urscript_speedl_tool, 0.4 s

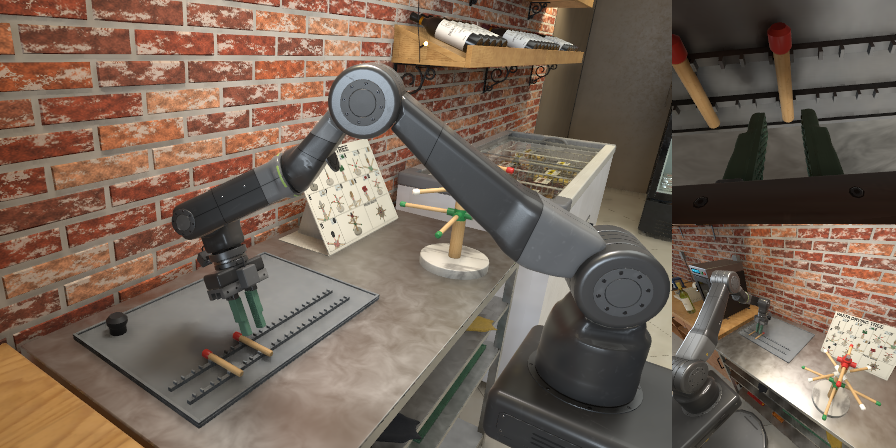R -134 510 796, 34 91 -25, 59 0 81, 26. Base. Camera 577, 2 35 94, 100 -5 0

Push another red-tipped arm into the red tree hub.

speedl(in_tool([0.002, 0.005, -0.001, 0.00, 0.00, 0.00]), a=5)
rq_move(196)
set_base([0.000, 0.000, 0.000])
